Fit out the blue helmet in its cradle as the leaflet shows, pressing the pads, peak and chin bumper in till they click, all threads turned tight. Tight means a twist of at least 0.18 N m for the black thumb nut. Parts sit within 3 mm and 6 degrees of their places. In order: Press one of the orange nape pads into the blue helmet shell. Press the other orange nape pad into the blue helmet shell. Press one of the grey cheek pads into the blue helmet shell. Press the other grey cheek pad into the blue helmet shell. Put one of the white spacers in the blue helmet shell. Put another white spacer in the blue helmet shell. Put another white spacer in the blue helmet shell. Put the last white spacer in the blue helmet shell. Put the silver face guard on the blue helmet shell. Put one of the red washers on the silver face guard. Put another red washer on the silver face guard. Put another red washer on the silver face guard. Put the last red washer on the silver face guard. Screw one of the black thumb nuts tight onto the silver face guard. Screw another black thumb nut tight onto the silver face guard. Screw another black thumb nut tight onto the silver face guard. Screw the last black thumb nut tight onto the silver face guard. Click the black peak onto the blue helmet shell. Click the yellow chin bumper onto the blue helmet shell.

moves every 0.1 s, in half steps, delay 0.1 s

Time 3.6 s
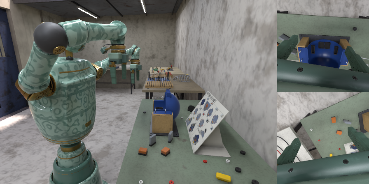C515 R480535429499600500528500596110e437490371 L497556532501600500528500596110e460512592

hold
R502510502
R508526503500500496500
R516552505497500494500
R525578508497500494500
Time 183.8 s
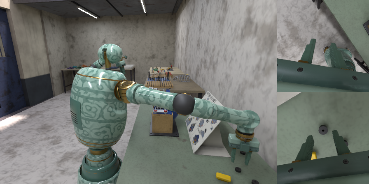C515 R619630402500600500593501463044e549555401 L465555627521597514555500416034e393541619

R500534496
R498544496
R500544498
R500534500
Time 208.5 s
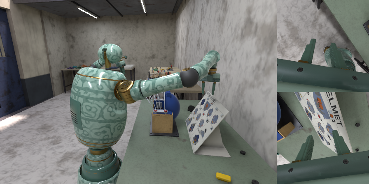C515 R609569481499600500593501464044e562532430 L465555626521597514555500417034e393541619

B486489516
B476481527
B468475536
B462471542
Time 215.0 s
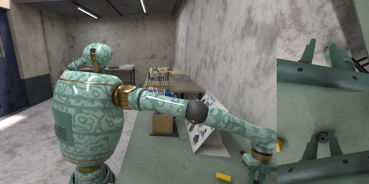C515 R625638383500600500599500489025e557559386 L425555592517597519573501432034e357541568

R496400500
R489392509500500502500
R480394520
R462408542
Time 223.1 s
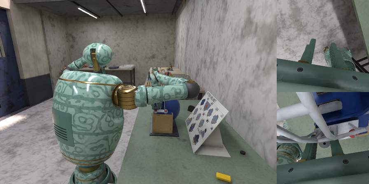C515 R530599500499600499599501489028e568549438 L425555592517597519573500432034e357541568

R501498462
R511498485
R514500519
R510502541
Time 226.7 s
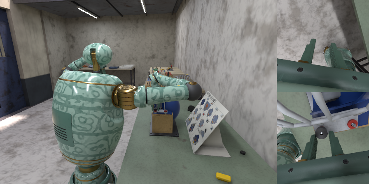C515 R530599494500600500599500489028e568550433 L425555592517597519573500432034e357541567

R499500536
R489500515
R484500479
R488498457
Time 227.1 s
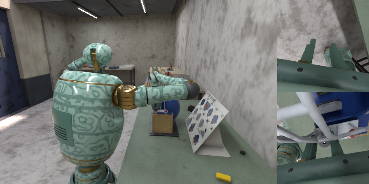C515 R530599500499600499599501489028e568550438 L425555592517597519573500432034e357541568

R498498460
R511498485
R516500521
R510502543
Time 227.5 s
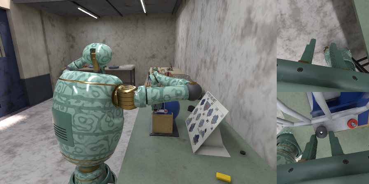C515 R530599494500600500599500489028e568550433 L425555592517597519573500432034e357541567

R497500536
R489500517
R488500503
hold
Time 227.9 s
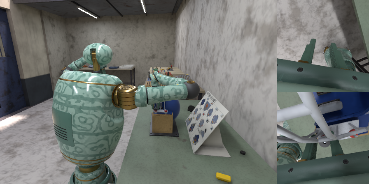C515 R530599500499600499599501489028e568550439 L425555592517597519573500432034e357541568

hold
hold
R492500477
R492500455
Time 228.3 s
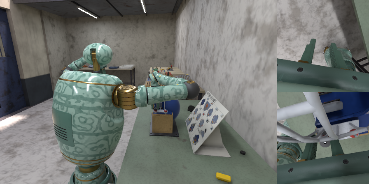C515 R530599500500600500599500489029e568550439 L425555592517597519573501432034e357541568

R500498458
R509498483
R514500521
R510502541
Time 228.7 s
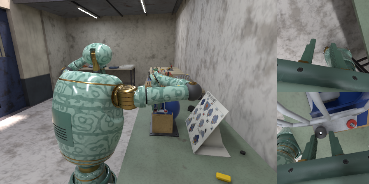C515 R531599495499600500599500489028e568550433 L425555592517597519573500432034e356541567

R497500536
R489500515
R486500481
R488500457
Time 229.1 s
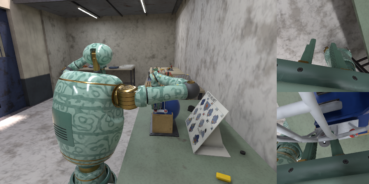C515 R530599499500600500599500489029e568550438 L425555592517597519573501432034e357541568

R498500460
R508498481
R514498517
R510500541
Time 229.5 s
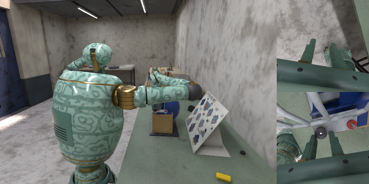C515 R531599494499600500599501489029e568550433 L425555592517597519573500432034e357541567

R500500540
R489500517
R484500479
R488498455
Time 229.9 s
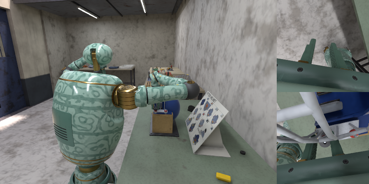C515 R530599500500600501599500489029e568550438 L425555592517597519573500432034e357541568

R498500456
R508498481
R514500519
R510500543
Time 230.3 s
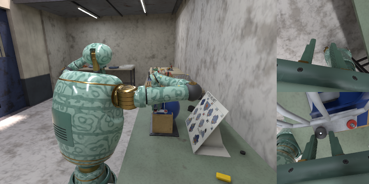C515 R531599494499600500599501489028e568550433 L425555592517597519573500432034e357541567

R499500538e495488535
R489500515e498494518
R484500479e501500490
R488500457
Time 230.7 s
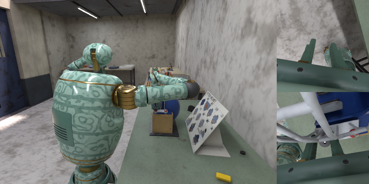C515 R530599499500600500599500489029e568549438 L425555592517597519573500432034e357541568

R498500458
R510498479
R514500517
R510502541
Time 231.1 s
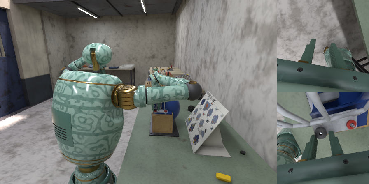C515 R531599495499600499599501489029e568549433 L425555592517597519573500432034e356541567

R500500540
R489500517
R484498481
R488498459
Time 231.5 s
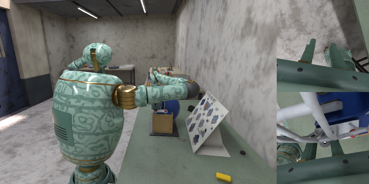C515 R530599500500600500599500489029e568549438 L425555592517597519573500432034e356541567

R495500470
R502500500498496502500
R505500514498472502500
R503500510500450500500
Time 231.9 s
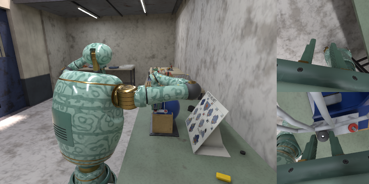C515 R530599497499600500600501492028e568549435 L425555592517597519573500432034e357541567

R500500500500460500500
hold
R500500500500498500500
R500500500500500500472
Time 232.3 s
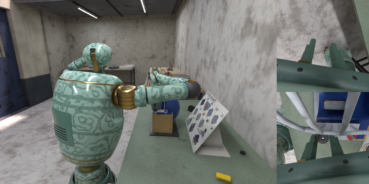C515 R530599497499600499599501514028e568548436 L425555592517597519573500432034e356541567

hold
hold
hold
R500498500500504500500
R500498500500520500500
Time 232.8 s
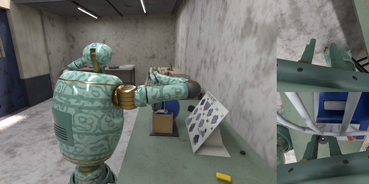C515 R530599497499600499599501514023e568548436 L425555592517597519573500432034e356541567

R500498500500542500500
R500498498500554500500
R500498498500556500500
R500498498500552500500
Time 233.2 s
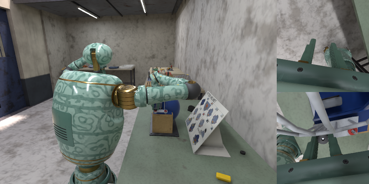C515 R530599497499600500599501487023e568549436 L425555592517597519573500432034e356541567

R500498500500546500500
R500498500500528500500
hold
R500498500500506500500
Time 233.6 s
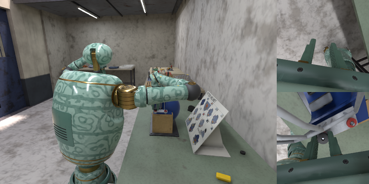C515 R530599497499600500593500463023e568551436 L425555592517597519573500432034e356541567

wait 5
R500496500
hold
hold
R500496500500502500510
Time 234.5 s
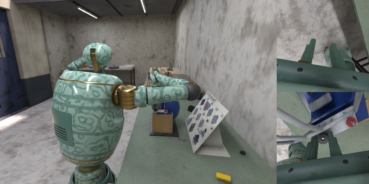C515 R530599497499600500593500462023e568551436 L425555592517597519573500432034e356541567

hold
hold
hold
R498490498
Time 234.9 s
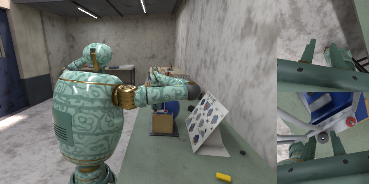C515 R530599498499600500592500462033e568551436 L425555592517597519573500432034e356541567

R498468498
R507442493
R527420486502500500500
R550418471504502498500
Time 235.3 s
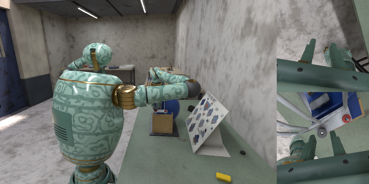C515 R531590497499600500592500462033e568547436 L425555592517597519573500432034e356541567

R572434457508504497500
R590452450508506495500
R600462447510506495500
R602468447510506495500
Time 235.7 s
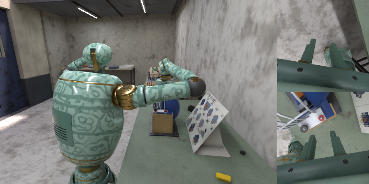C515 R550576487502600506591501458033e567542416 L425555592517597519573500432034e356541567

R602472447510506495500
R604472447507506493511
R602472449507506493500
R604474449509506493500
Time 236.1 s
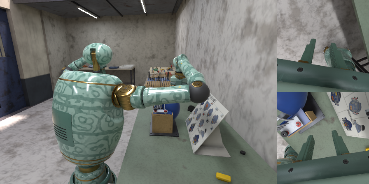C515 R569571477505599512589501455044e564544405 L425555592517597519573500432034e356541567

R604478447509506493500
R606482446509506491500
R605486444507506491500
R605492444507506493500
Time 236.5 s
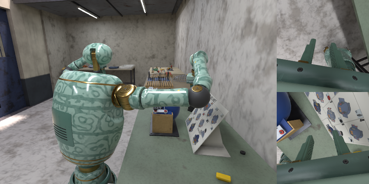C515 R590567466509598519587501451044e562546396 L425555592517597519573500432034e356541567

R605498442507506493500
R605504442507506493500
R603512441507506493500
R601522441507506493500
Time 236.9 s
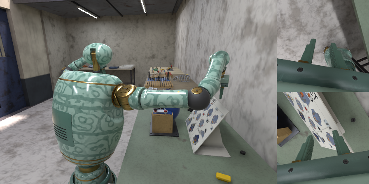C515 R611566455513596525586502448044e561547394 L425555592517597519573500432034e356541567

R599532439505506491500
R595542441505506491500
R589556444505504493500
R578572451505504493500
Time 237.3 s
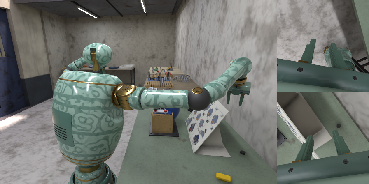C515 R631573442518594529584501445044e561548395 L425555592517597519573500432034e356541567

R567586458505506493500
R551600469505506493500
R534608481505504493500
R519614490505504493500
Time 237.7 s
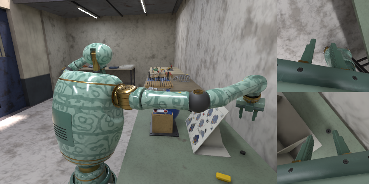C515 R644595434522592533582501443044e562552397 L425555592517597519573500432034e356541567

R508618495503504494500
R502618500504504496500
R500616502504504496500
R500600502504502496500e503516508
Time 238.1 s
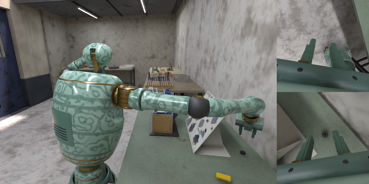C515 R645619434526590535580500440044e562558396 L425555592517597519573500432034e356541567

R500570500
R500540500502502498500
hold
hold
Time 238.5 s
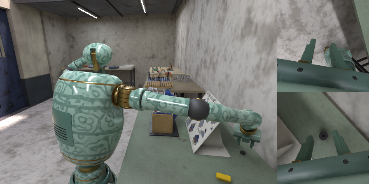C515 R645629434528589536580500440044e562560397 L425555592517597519573500432034e356541567

hold
R500516504500498500500
R501534508
R501546508500498502500
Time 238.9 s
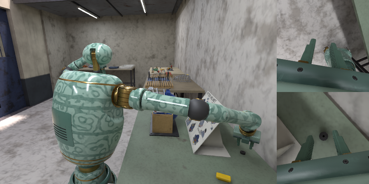C515 R645631434527589537580500440044e563560398 L425555592517597519573500432034e356541567

R500546502
R498538500
R498526500
hold
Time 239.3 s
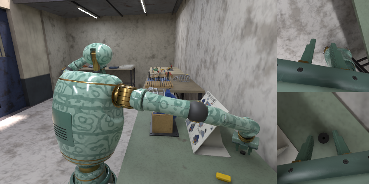C515 R645640435526589537580501441044e564565403 L425555592517597519573500432034e356541567

hold
hold
R500500500500500500460
R500500500500500500460
R500500500500500500467
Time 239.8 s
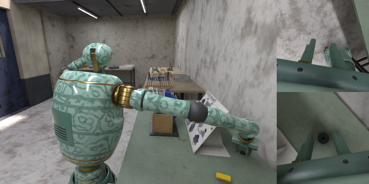C515 R645641435526589537580501441024e564566403 L425555592517597519573500432034e356541567

hold
hold
hold
R500480500
R500456500
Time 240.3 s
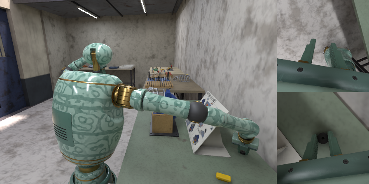C515 R645640435526589537580501441024e564566403 L425555592517597519573500432034e356541567

R498424498500498500500
R498400498
R498386498500496500500
R498386500500496500500
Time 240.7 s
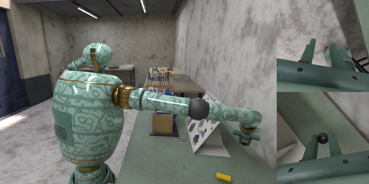C515 R645623435526589537581500441024e563559398 L425555592517597519573501432034e356541567

R498386500500496500500
R498386502500496500500
R492388505500496502500
R485390511500496502500
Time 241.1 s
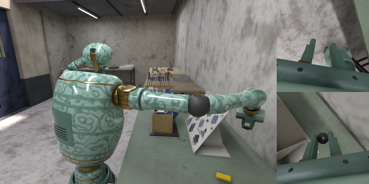C515 R645599435525589538583500444024e561554394 L425555592517597519573501432034e356541567

R474392520500494500500
R463400531500494500500
R446416543500494500500
R431434554500494502500
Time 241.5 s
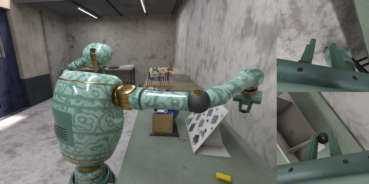C515 R639578440524589538584500446024e561550394 L425555592517597519573501432034e357541567

R419456563500492502500
R412476568500492502500
R408494568500492502500
R406510567500490502500
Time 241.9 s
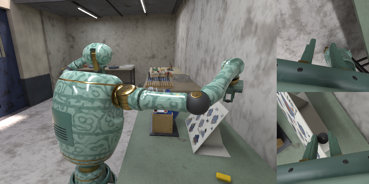C515 R622569452523589539587500450024e559550390 L425555592517597519573501432034e357541567

R407534563500490502500
R409552558500488502500
R412560552502488502500
R410562550502486502500
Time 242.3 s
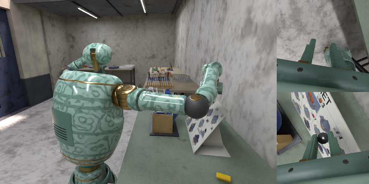C515 R601578466520589540590499457024e556553384 L425555592517597519573501432034e357541567

R408562550500486502500e495512490
R408562550500486502500e500510500
R408560550500486504500e503506506
R404552549500484504500
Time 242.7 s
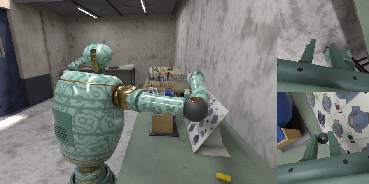C515 R583590476516589542594499465024e555554384 L425555592517597519573500432034e357541568

R402542549500484502500
R410530548500486502500
R431514540500488502500
R454500526e514492521
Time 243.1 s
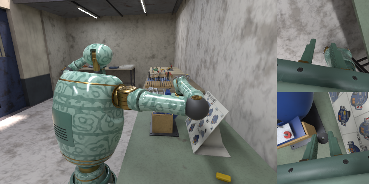C515 R567596484512590543596500473024e558554387 L425555592517597519573500432034e357541568

R475496512e507492509
R490498503502498500500e502496502
Re502500498
R502500500
